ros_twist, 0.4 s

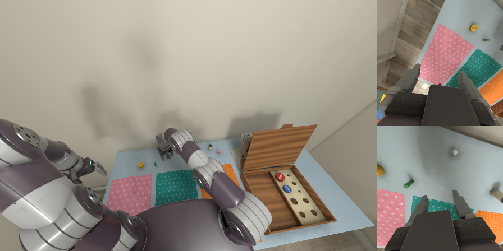R 513 77 99, -1 0 -100, 43 -90 0, 61. L 308 401 335, 0 1 -100, 34 -94 -1, 94. Base. Camera 23 -18 927, 68 -9 -73, -14 -99 0

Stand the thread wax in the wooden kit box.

right_twist: {linear: {x: 0.000, y: 0.010, z: -0.001}, angular: {x: -0.01, y: 0.00, z: 0.00}}
right_gripper: {position: 0.061}
left_twist: {linear: {x: 0.000, y: 0.013, z: -0.005}, angular: {x: -0.01, y: 0.00, z: 0.00}}
left_gripper: {position: 0.094}
cmd_vel: {linear: {x: -0.003, y: 0.233}, angular: {z: 0.000}}
